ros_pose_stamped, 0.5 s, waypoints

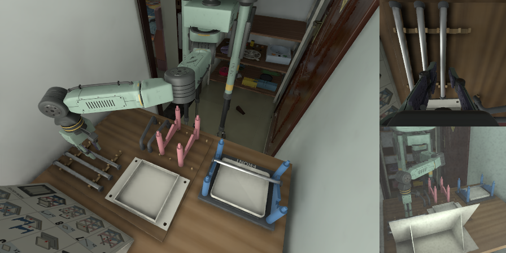R 780 -275 71, 0 0 -100, -99 11 0, 27. Base. Camera 1006 213 643, -62 -23 -75, -34 94 0
pose: {position: {x: 0.7795, y: -0.2751, z: 0.0707}, orientation: {x: 0.668, y: -0.744, z: 0.000, w: 0.001}}
gripper: {position: 0.0273}
base: {forward: 0.0000, left: 0.0000, turn_left: 0.000}

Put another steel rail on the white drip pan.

pose: {position: {x: 0.7777, y: -0.2758, z: 0.0327}, orientation: {x: 0.668, y: -0.744, z: -0.001, w: 0.001}}
base: {forward: -0.0002, left: 0.0001, turn_left: 0.000}
